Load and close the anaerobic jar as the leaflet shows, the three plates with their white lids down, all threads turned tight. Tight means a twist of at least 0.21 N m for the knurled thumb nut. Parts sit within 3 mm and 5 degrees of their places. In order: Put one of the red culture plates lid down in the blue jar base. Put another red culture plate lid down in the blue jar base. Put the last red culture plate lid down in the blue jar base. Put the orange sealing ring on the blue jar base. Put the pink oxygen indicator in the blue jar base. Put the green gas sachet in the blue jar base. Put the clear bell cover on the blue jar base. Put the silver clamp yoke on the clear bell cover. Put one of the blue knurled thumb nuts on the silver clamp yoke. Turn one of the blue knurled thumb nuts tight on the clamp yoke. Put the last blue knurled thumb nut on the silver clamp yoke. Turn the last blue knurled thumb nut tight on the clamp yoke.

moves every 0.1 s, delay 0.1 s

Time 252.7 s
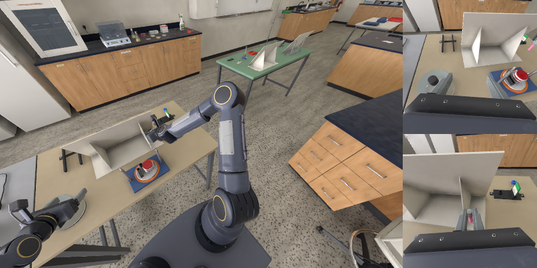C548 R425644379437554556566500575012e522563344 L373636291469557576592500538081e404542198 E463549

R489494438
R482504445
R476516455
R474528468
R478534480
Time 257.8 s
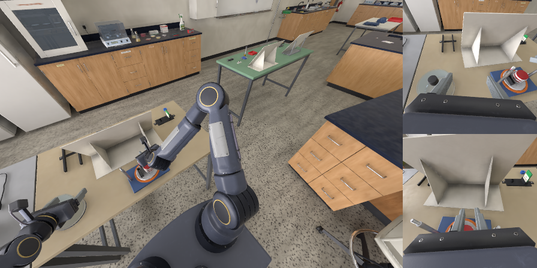C548 R423646352439554558569500573026e512562342 L373636291469557576593500538081e404542199 E463549

R523488556500503500500
R516494558500503500500
R512500560500503500503
R507504560500503500500
R506506562500503500500
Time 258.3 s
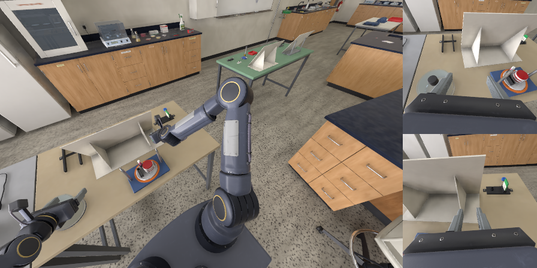C548 R434641381443555561573500568031e527558340 L373636291469557576593500538081e404542199 E463549

R504506560500503501500
R504507561501503501503
R503508559501503500500
R503508560500503500500
R502507560500503500500
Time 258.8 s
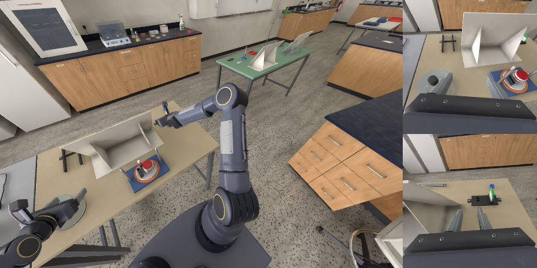C548 R436646413446554564576500564034e524567347 L373636291469557576592500538081e404542198 E463549

R503508560500503500500
R501512558500503500500
R499515555501502500503
R495517543501502500500
R494518528
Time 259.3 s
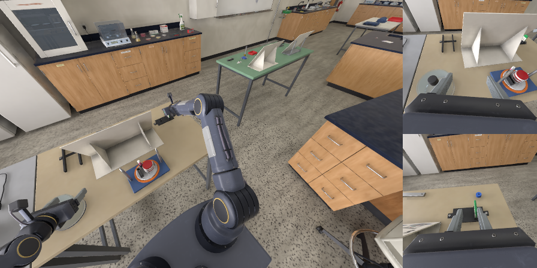C548 R438652444449555566579500561034e504578349 L373636291469557576592500538081e405542198 E463549

R495514515
R497508505501500501503
R499501500
hold
hold
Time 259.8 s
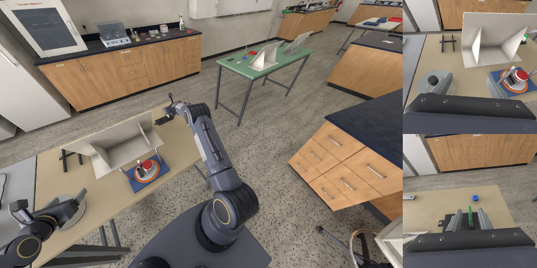C548 R436658452449554567580500560037e496588351 L373636291469557576592500538081e405542198 E463549

hold
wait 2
R498504502500501500500
R495509506
R492516509500501499500
R491519510500501499500
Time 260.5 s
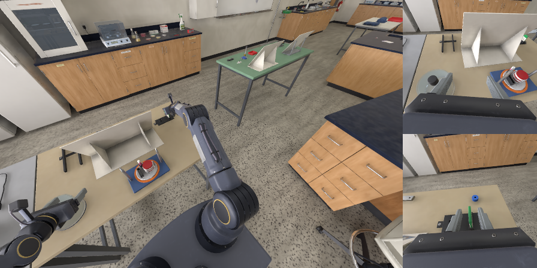C548 R434660454450554567580500560037e493591351 L373636291469557576592500538081e405542198 E463549

R491519507
R495516504
R500510502
R501507500
hold
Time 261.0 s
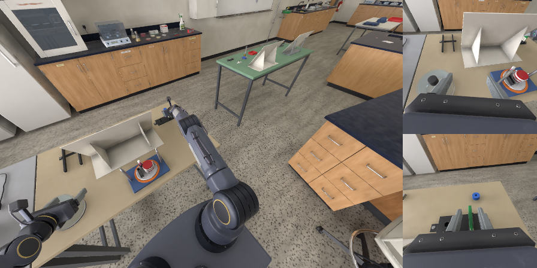C548 R431669457451555567581500559037e488605351 L373636291469557576592500538081e405542198 E463549

hold
hold
R501499498500500500463
hold
hold
hold
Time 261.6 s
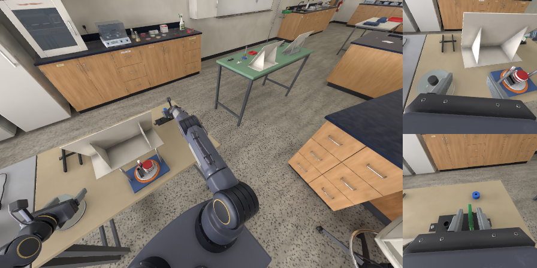C548 R431669457451555568581500559024e488605351 L373636291469557576592500538081e405542198 E463549

hold
hold
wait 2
R501492499
R501484499
R501470495
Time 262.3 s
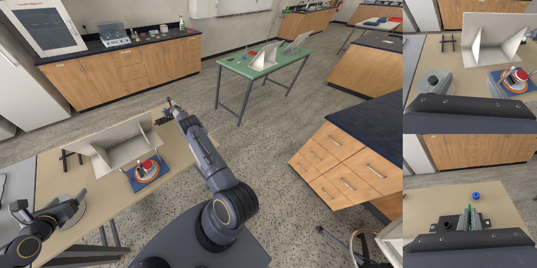C548 R431668457451555568581500559006e488605351 L373636291469557576592500538081e405542198 E463549

R502463489
R502464475
R503473460
R502483447499500500500
R503490441e550461501
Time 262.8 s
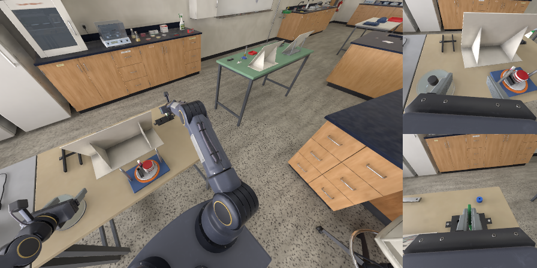C548 R431652446451554568581499559006e492583347 L373636291469557576593500538081e405542198 E463549

R502493437e550473502
R501492437500499500500e537478497
R500492436e522478490
R501492437500499500500e514477487
R501494438e508479486
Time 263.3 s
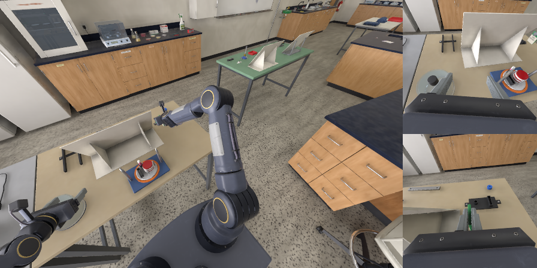C548 R431648414450555567580500559006e513567345 L373636291469557576593500538081e404542198 E463549

R500494436e504481486
R497495437e498484486
R494496438e492487487
R489497439e486490488
R486498439500499500500e480493489
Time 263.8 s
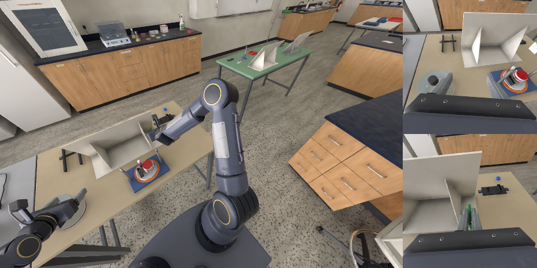C548 R429645382450555567580500560006e514557338 L373636291469557576592500538081e405542198 E463549

R482499440
R479499441
R477500441
R477500443
R480506447
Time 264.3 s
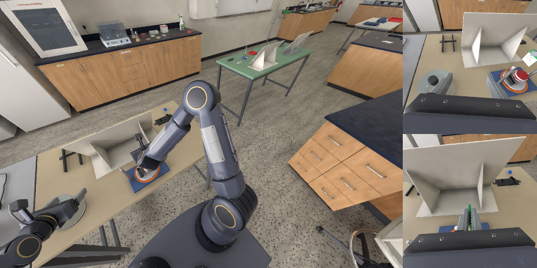C548 R419644351449555567579500561006e501555332 L373636291469557576592500538081e405542199 E463549

R483513455500499500500
R488519469
R495522485
R499518494
R501510499
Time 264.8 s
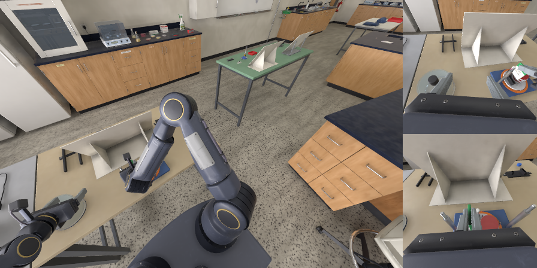C548 R412653334449555566579499561006e484562328 L373636291469557576592500538081e405542199 E463549

R501505500
R501504500
hold
hold
hold
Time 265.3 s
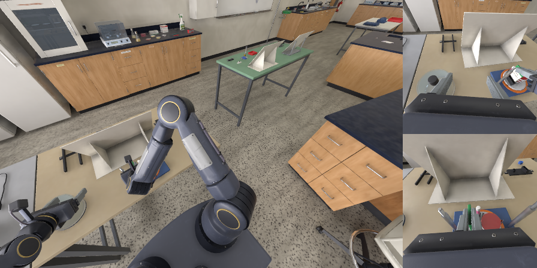C548 R412655334449555566579500562006e481565329 L373636291469557576592500538081e405542199 E463549

hold
hold
R502500500
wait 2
R502499500
hold
R501499500499500500500
R501501501497500498500
R501503502494500496500
R501504502492500494500
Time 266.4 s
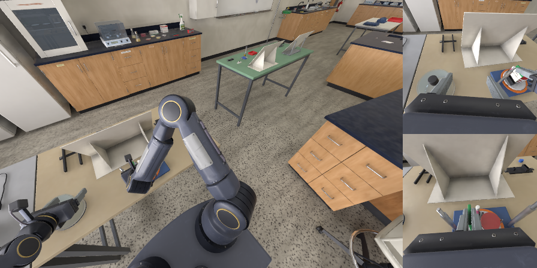C548 R412656335450558565579500561006e482564329 L373636291469557576592500538081e405542199 E463549

R500504502491500494500
R500504501494500496500
R501505500
R501505500
R501503501
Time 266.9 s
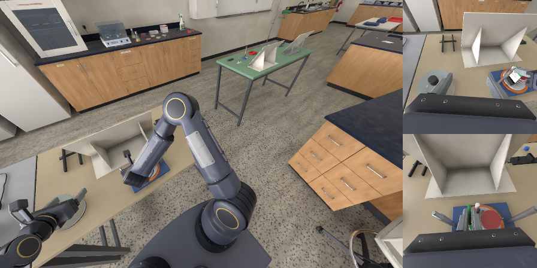C548 R412659335454567558579500561006e485563331 L373636291469557576592500538081e405542199 E463549

R500501502
R500501501502500501500
R501502499504500503500
R503503497505500504500
R503503498505500504500
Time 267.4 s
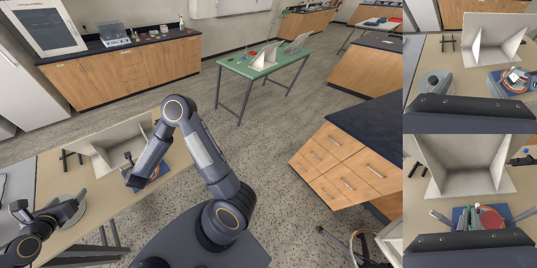C548 R411660336453564561579500561006e483565331 L373636291469557576592500538081e405542199 E463549

R503503498505500504500
R503503498504500503500
R503503498504500503500
R502503497504500503500
R502504498
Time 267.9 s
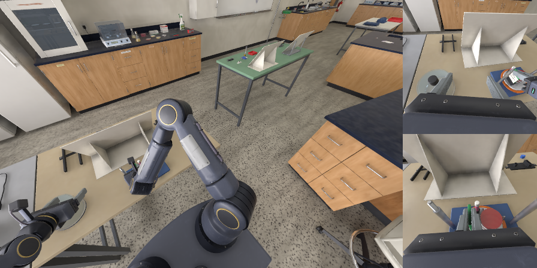C548 R412662335449556565579500561006e479569330 L373636291469557576592500538081e405542199 E463549

R502505499
R502505500
R502504500
hold
R501501499
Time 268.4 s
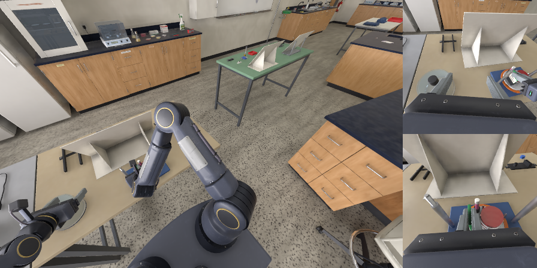C548 R413665335449555566579500561006e477571330 L373636291469557576592500538081e405542199 E463549

hold
hold
R501499500
hold
hold
hold
R501499499500500500512
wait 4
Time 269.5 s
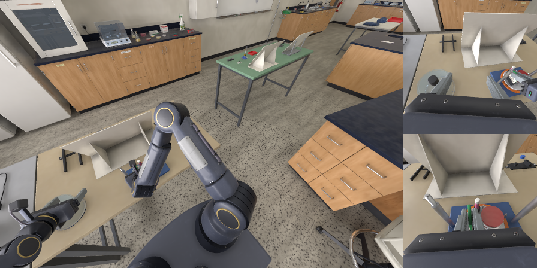C548 R412665334449555566579500561018e476571330 L373636291469557576592500538081e405542199 E463549

R502500500
hold
hold
R501499500
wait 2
E508500
E532500
E565499
E597499
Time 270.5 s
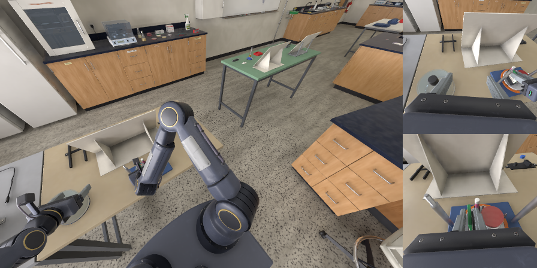C548 R419665340453555569583500556018e483571332 L377636298473557578595500532081e403542204 E466549

E615498
E616498
E595498
E560499
hold
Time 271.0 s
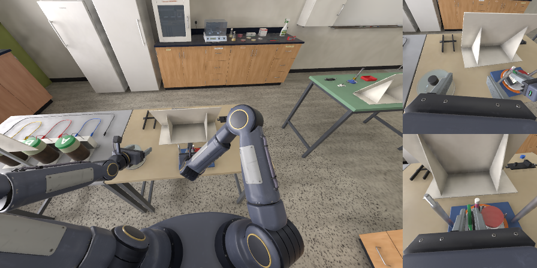C548 R487665365495555584600500506018e538572325 L430637351517557580598500479081e404542257 E497548

hold
hold
hold
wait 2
R501493498 L494502502500497500493
R502484497500500501507 L486505505500494500486e495504507
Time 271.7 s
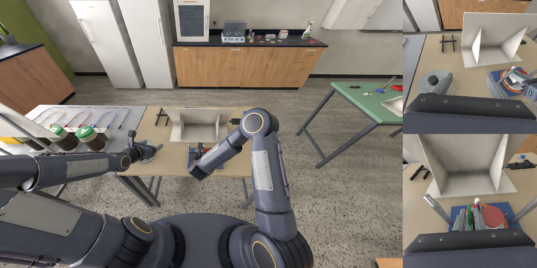C548 R497665365501555584600500499018e544572322 L438637355523557579596500473081e406542263 E501548

R505472491500499501500 L474510510499488500500e494506513
R512464485500499500519 L463515513498483500481
R528465482500497500500 L457517516498480500500
R544471484500496500511 L454518516499479501500
R556479488499494500500 L459516514499481501500
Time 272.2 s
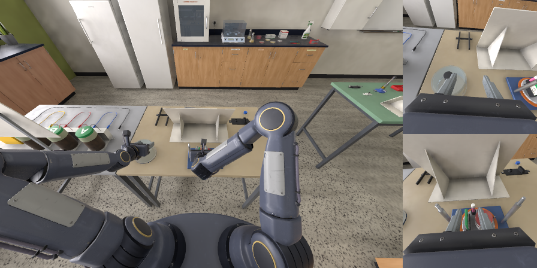C548 R502652360499555584600500501037e553560314 L424643362505559581600499495062e404545270 E501548

R561484492499494500512 L468512510499485501500
R564487494499494500500 L481507506499491500500
R563487494499494500511 L492503502500495500500
R561487494499494500500 L498500500500498500500
R561487494500494500508 L500499499
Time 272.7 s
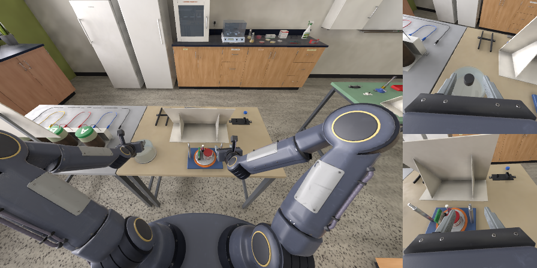C548 R532643356490556582599501512072e580547290 L409649367487560579599500517062e402549278 E501548

R555489495500494500500
R549491495499495500500 L500499499
R541492496499496500500
R533493497499497500500
R524495497500497499500
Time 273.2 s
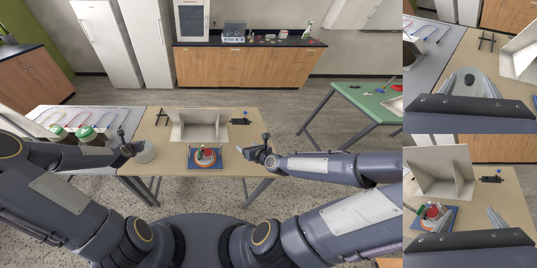C548 R558638354482557580598501522080e591542265 L409649367486560579598500518062e402549279 E501548

R512497498
R504499499
hold
hold
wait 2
R499499499
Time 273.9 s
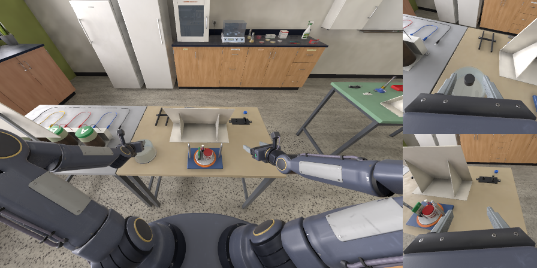C548 R565637353480557580597500524080e593543260 L409649367486560579598500518062e402549279 E501548

hold
hold
hold
L500504503
L499509507
L498515511
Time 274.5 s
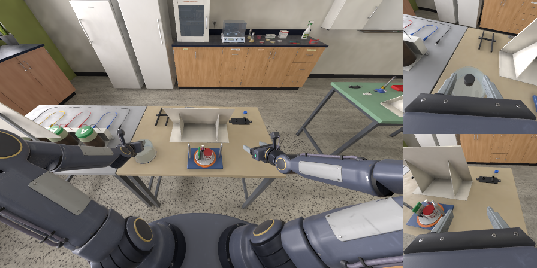C548 R564637353480557580597500524080e593542260 L409649367486560579598500518062e402549279 E501548

L497518512
L499518509
L499515505
L500510501500500501500
L500506500
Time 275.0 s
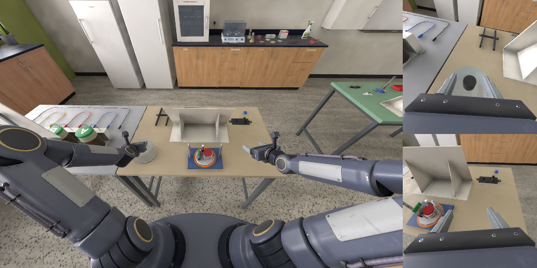C548 R564637353480557580597500524080e593542260 L408658373486560579598500518062e398557287 E501548

hold
L500500499
hold
L500499499500500500460
L500499499500500500460
L500499499500500500460
hold
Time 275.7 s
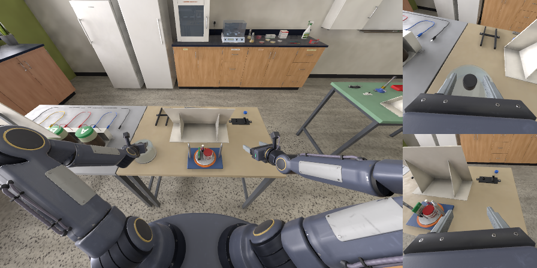C548 R564637353480557580597500524080e593542260 L408660373486560579598501518062e397558289 E501548

hold
L501500499500500500469
hold
hold
L500500499
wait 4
L501493499
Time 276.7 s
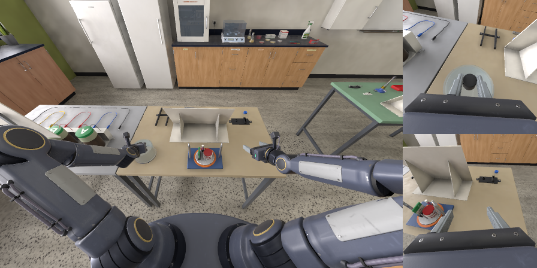C548 R564637353480557580597500524080e593542260 L408660373486560579598501518031e397558289 E501548

L502484499
R500499498 L508469499501501500500
L517458497501502500500
L530454497501503500500
L542454497500504500500
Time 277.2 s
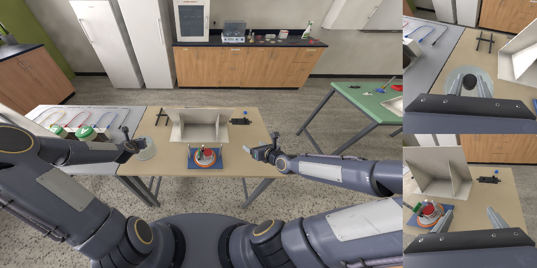C548 R564637353480557580597500524080e593542260 L413647372487560579599500516031e403551283 E501548

L548457496500505500500
L551458496500506500500
L553460495501506500500
L555465495501506500500
L558470495500506500500
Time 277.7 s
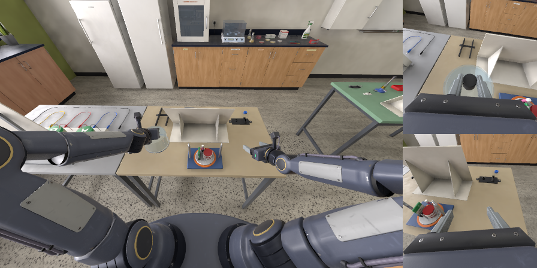C548 R564637353480557580597500524080e593542260 L438626370495560580600500506031e418538271 E501548

L559474496500506500500
L562479495500506499500
L562482494500506499500
L564484494500507500500
L564485494501507500500
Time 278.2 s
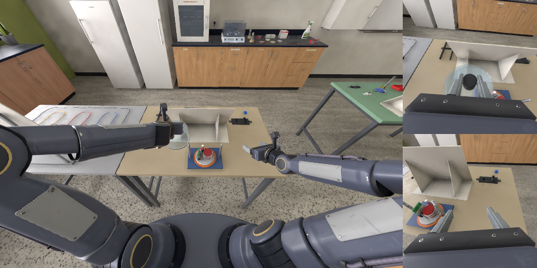C548 R564637353480557580597500524080e593542260 L470615368503560580600500496031e424536272 E501548

L564490494501507500500
L563496494500507499500
L554512495500506499500
L542528496500505500500
L525544497
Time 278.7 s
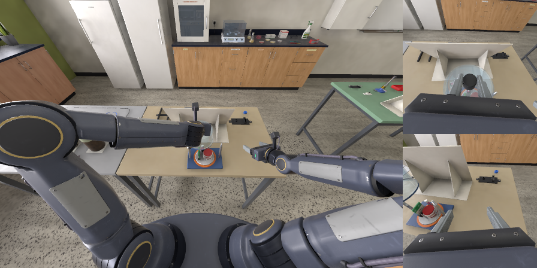C548 R564637353480557580597500524080e593542260 L500615366512560579599500485031e434538284 E501548

L511553498
L501555499
L498551498
L498542498
L499533498
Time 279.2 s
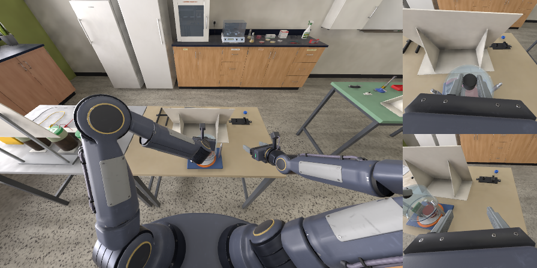C548 R564637353480557580597500524080e593542260 L505641365513560579599501483031e446547303 E501548

L499520499
L499512498
L499505499
L499503499
hold
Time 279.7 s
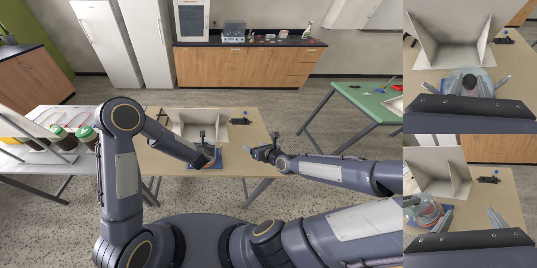C548 R564637353480557580597500524080e593542260 L505650365513560579599501483031e449553310 E501548

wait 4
L498499498
hold
hold
hold
L499500499501501499500
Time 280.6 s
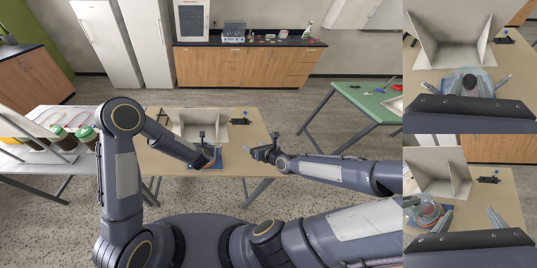C548 R564637353480557580597500524080e593542260 L505651365513561579599501483031e449554310 E501548

L499502499
L499504498
L499504498
L499503499
L499503499
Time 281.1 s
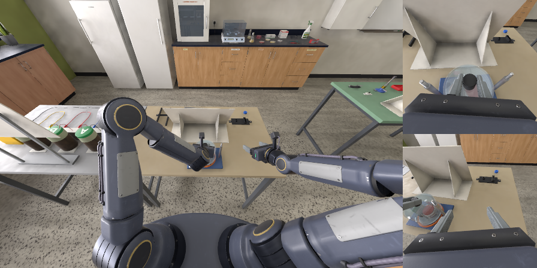C548 R564637353480557580597500524080e593542260 L505653365514560579598500482031e449555312 E501548

L499504499
L499505499
L499504499
hold
hold
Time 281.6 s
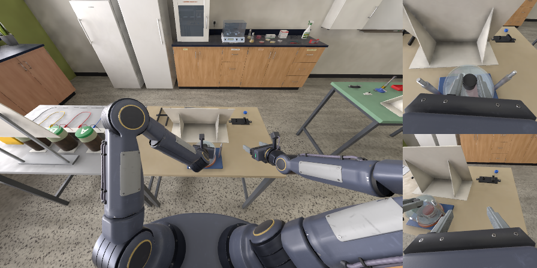C548 R564637353480557580597500524080e593542260 L505655365514560579598500482031e450557313 E501548

L499499499
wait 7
L499499499500500500519
hold
hold
hold
hold
hold
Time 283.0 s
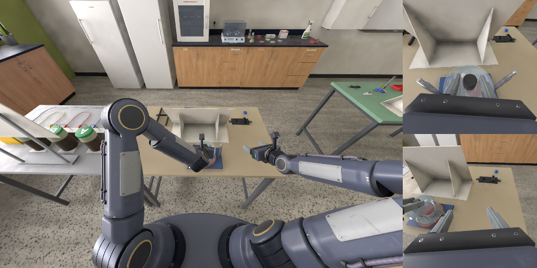C548 R564637353480557580597500524080e593542260 L505655365514560579598500482050e450557313 E501548

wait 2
L500494498
L499487497
L498473493
L497461488
L497450485
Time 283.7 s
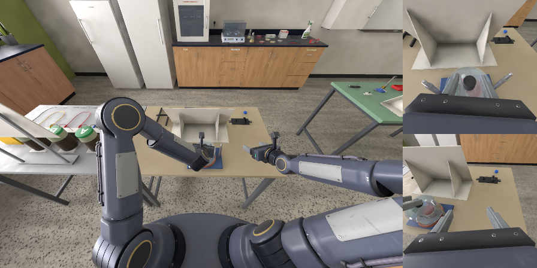C548 R564637353480557580597500524080e593542259 L504649364514560579598500482050e448553309 E501548

L497445486
L498441491
L499442495
L499442498
L499444499
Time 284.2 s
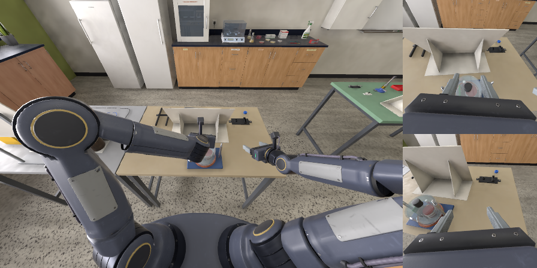C548 R564637353480557580597500524080e593542260 L504622359514560579598500482050e438538288 E501548

L499457499
L499471499
L499486500
hold
L499499499
